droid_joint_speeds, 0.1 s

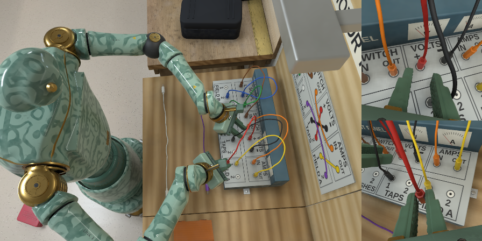R joints 91 49 -92 108 67 -54 58, 605 -158 143, 62 35 -70, 48 -88 -1, 12. L joints 87 9 -89 68 64 -60 62, 684 -29 103, 62 -28 -73, -43 -90 -2, 26. Torso joints 282. Base. Camera 513 -391 1109, -5 39 -92, 100 -6 -8

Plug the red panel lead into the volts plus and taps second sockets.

[0.00, -0.04, 0.00, -0.04, 0.00, 0.00, 0.00, 1.00, 0.42, 0.37, -0.04, 0.86, 0.75, -0.83, 0.13, 0.76, -0.006, 0.000, 0.000, 0.00]
